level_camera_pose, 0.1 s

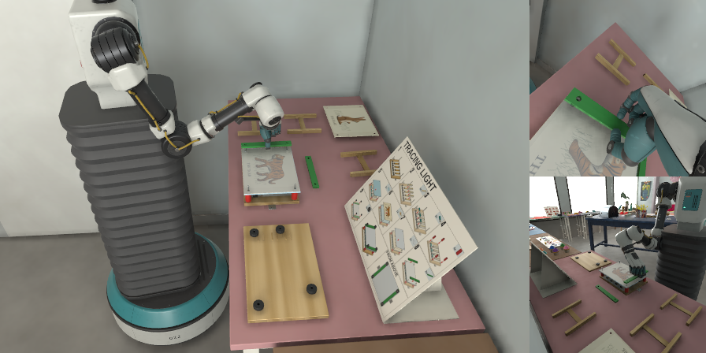R 14 831 1224, 8 100 0, -7 0 100, 9, tips 17 30 107, 18 62 108, 6 45 65, -10 42 57, -22 41 52. Base. Camera 906, 0 62 78, 100 -1 0
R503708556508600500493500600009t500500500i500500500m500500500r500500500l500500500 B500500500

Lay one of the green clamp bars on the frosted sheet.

R503709556507600500494500600000t500503498i501496498
